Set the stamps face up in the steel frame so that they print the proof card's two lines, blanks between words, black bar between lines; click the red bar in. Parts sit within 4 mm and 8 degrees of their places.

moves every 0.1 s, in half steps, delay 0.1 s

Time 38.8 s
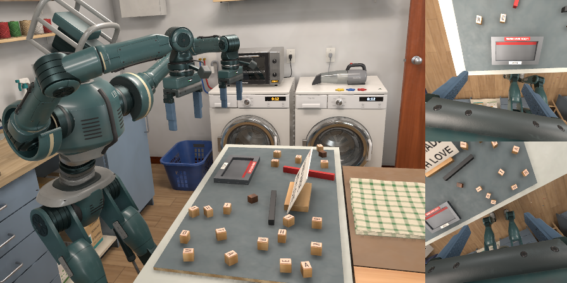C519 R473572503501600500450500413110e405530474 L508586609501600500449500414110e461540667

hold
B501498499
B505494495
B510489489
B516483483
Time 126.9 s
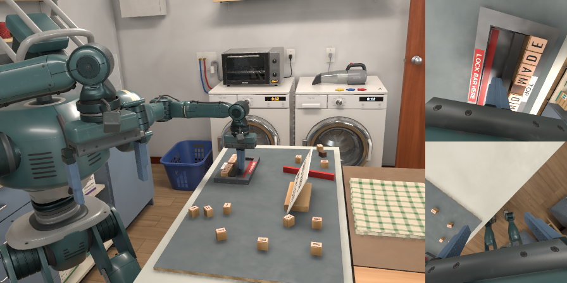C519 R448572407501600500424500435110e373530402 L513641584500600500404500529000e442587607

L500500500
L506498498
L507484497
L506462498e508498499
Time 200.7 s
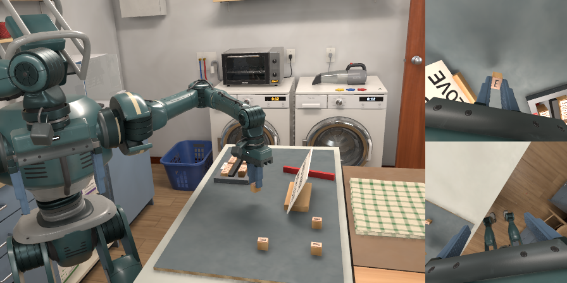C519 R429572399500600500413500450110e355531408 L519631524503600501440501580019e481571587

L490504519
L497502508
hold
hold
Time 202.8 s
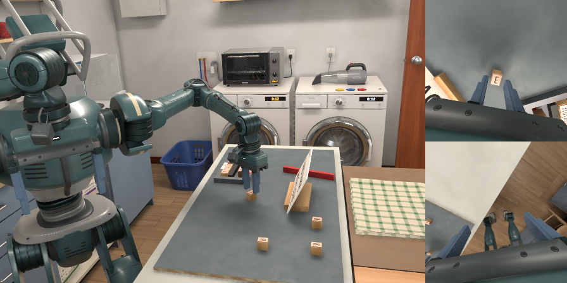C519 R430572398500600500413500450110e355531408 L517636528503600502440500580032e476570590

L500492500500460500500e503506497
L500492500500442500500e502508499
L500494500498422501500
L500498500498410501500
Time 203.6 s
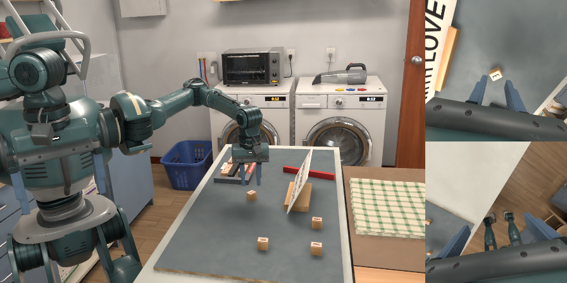C519 R429572398500600500413500450110e355531408 L517632528500600501400500499036e476570590

L500498500500424500500
L500498500497442499500e493506505
L500500500499466498500
L500500500500482500500
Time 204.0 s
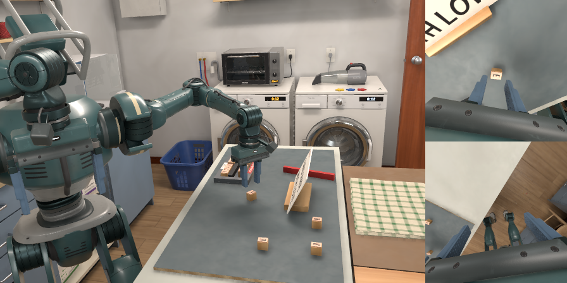C519 R429572398501600500413500450110e355531408 L517632528500600500415500447036e475570591

hold
hold
L499518503500502500500
L499538503
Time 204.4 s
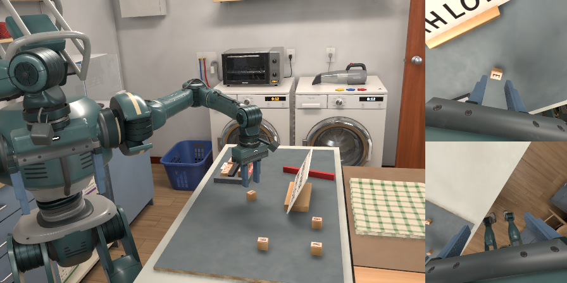C519 R429572398501600500413500450110e355531408 L517632528500600500420500440036e475570591

L499542503500502500500
L500534500
L500520500
L500510500500500500483
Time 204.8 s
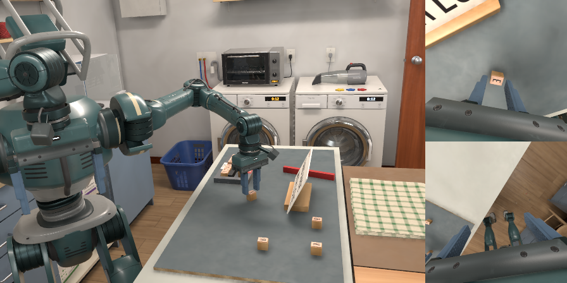C519 R430572398501600500413500450110e355531408 L517639528500600500419500441036e476570590

hold
hold
hold
L500496500
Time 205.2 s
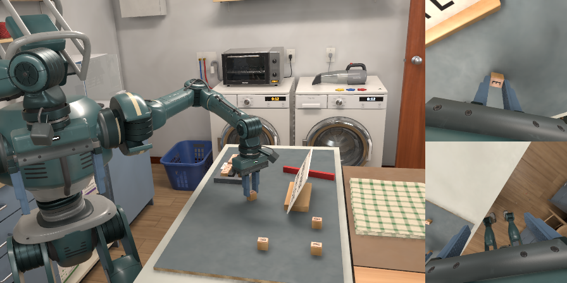C519 R429572398501600500413500450110e355531408 L517640528500600500419500441025e476570590

L500476500500500500493
L500454500500498500504
L499450503500492500500
L497460510500482500500e488504507
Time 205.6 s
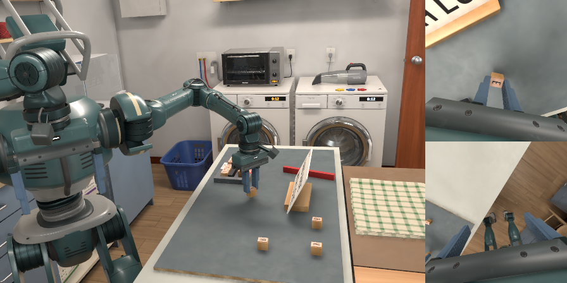C519 R430572398500600500413500450110e355531408 L517636528500600500420500441025e475570591

L496474518500462500500e481506512
L495482527500442500500
L493490537500424500500
L491494544500414500500e458496520
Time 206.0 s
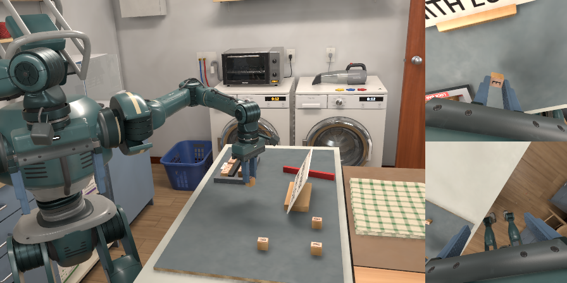C519 R430572398501600500413500450110e355531408 L516629532500600500438500422025e471570593

L490496548501408502500e458494518
L490498548503406501500e463496514
L492500548503404501500e461494515
L492502546502404499500e457494516
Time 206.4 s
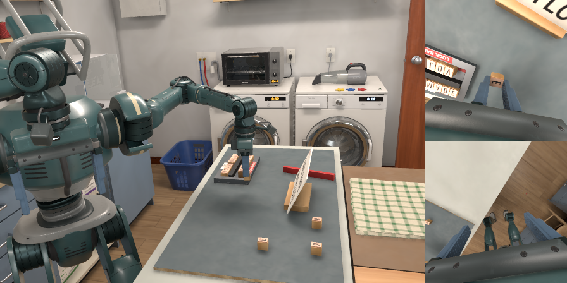C519 R429572398501600500413500450110e355531408 L514628542500600500498500400025e463568597

L490502547500404500500e459492511
L490504547500406500500e459494511
L492506546500408500500e461498510
L493506543502414499500e470494505
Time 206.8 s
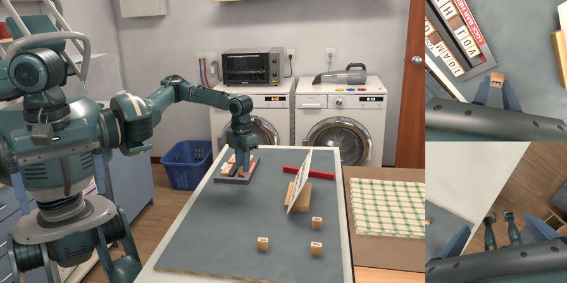C519 R429572398500600500413500450110e355531408 L512629551500600500562500421025e454567599

L494506534502428499500e472496506
L495504526500446500500
L497502516500466500500
L499502509500482500500
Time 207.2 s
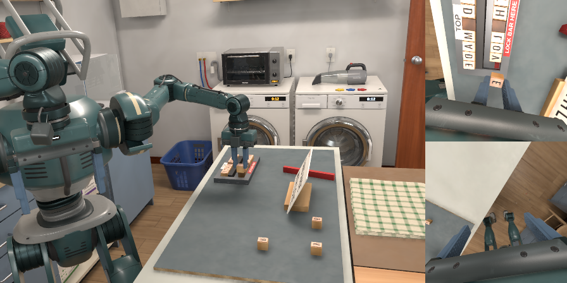C519 R430572398501600500413500450110e355531408 L511630559500600500593500463025e448567601

hold
hold
hold
L500506511
L500510522
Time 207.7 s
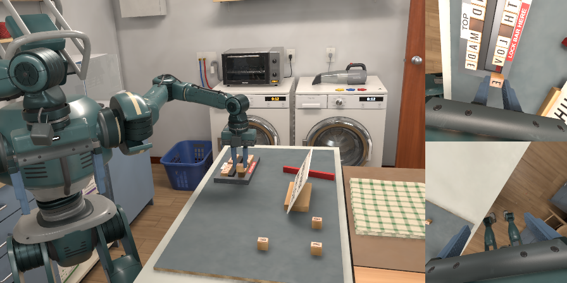C519 R429572398500600500413500450110e355531407 L511630560500600500595500470025e448566601

L498512518
L498514507
L500520500
L500524500
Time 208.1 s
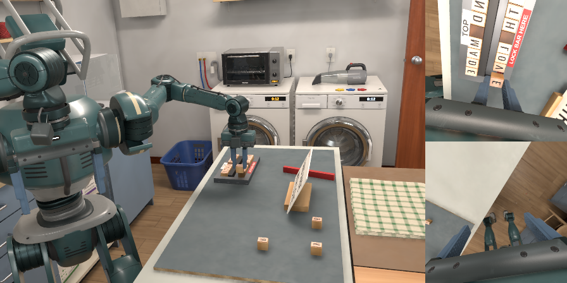C519 R429572398501600500413500450110e355531407 L511633563500600500595500470025e446567601

L500524500
L500522500
L502516499
L502510499
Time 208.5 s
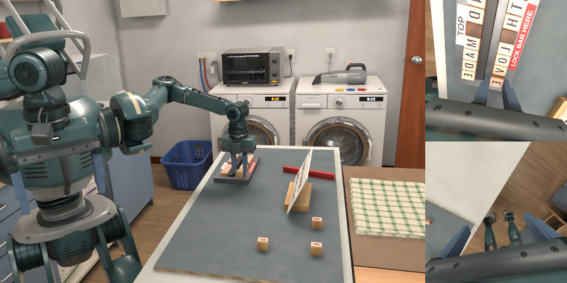C519 R429572398501600500413500450110e355531407 L511638563500600500595500470025e447568601

L502504499
hold
hold
L500500500500500500510
L500500500500500500506
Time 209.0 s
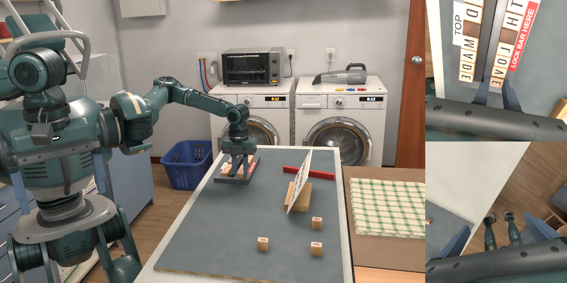C519 R429572398501600500413500450110e355531407 L511639563500600500595500470025e448568601

hold
hold
L500488500
L500468500e494498500
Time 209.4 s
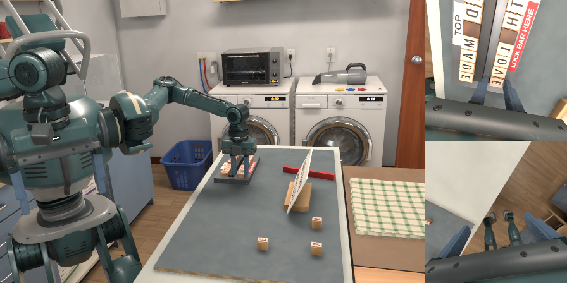C519 R429572398501600500413500450110e355531407 L511639563500600500595500470031e448568601

L504460500500496500500
L515470501500488500500
L536480504501476502493
L559484508501460502500
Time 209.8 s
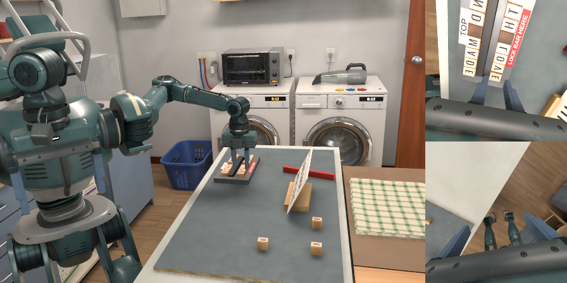C519 R429572398501600500413500450110e355531408 L512632563500600500596499474031e448567601

L581482510500442500500
L599484514502428499500e577504477
L610488514502422499500
L614492515502418499500
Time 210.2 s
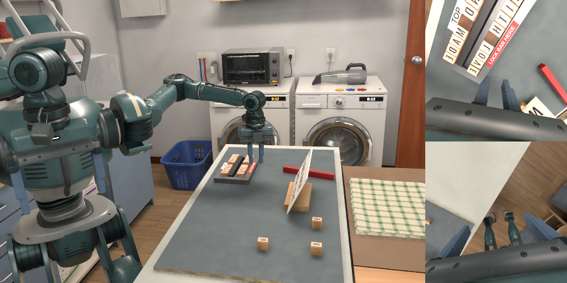C519 R429572398501600500414500450110e355531408 L528629565500600500599500512024e460566597

L613498515501420497500
L610502514501422497500
L597506513501432497500
L579506511502444499500
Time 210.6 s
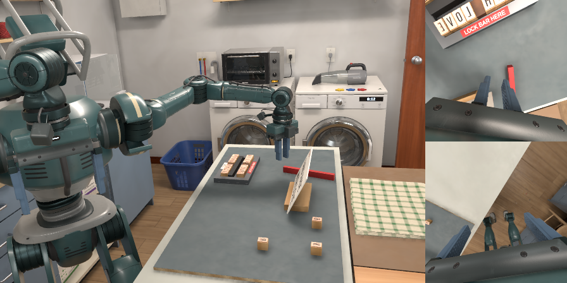C519 R429572398501600500413500450110e355531408 L551628567499600499577501564024e479568588

L552504508504462499500
L530502506504480499500
L512502504501492497500
hold
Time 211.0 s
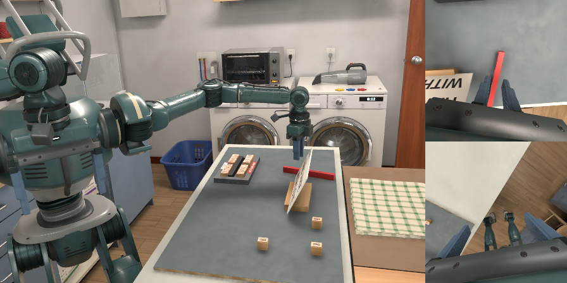C519 R430572398501600500413500450110e355531408 L563629568499600500555500584024e489570580

L500500500
hold
hold
L505514496
L510530492500498500500
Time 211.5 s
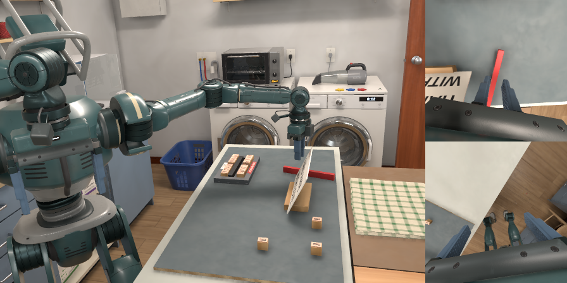C519 R429572398501600500413500450110e355531408 L563629569500600500554500584024e489570580

L510538492
L507536495
L503524497
L502514499
